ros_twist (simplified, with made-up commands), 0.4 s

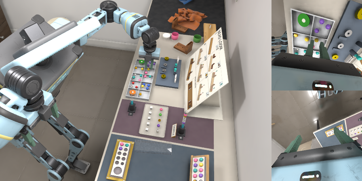R 326 -236 336, 0 0 -100, 0 100 0, 110. L 401 487 40, 0 0 -100, 97 24 0, 20. Base. Camera 790 -550 1031, -28 62 -73, 91 42 0

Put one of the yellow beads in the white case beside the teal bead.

right_twist: {linear: {x: 0.000, y: 0.000, z: 0.000}, angular: {x: 0.00, y: 0.00, z: 0.00}}
right_gripper: {position: 0.110}
left_twist: {linear: {x: -0.001, y: -0.001, z: -0.038}, angular: {x: 0.00, y: 0.00, z: 0.00}}
left_gripper: {position: 0.020}
cmd_vel: {linear: {x: 0.000, y: 0.000}, angular: {z: 0.000}}
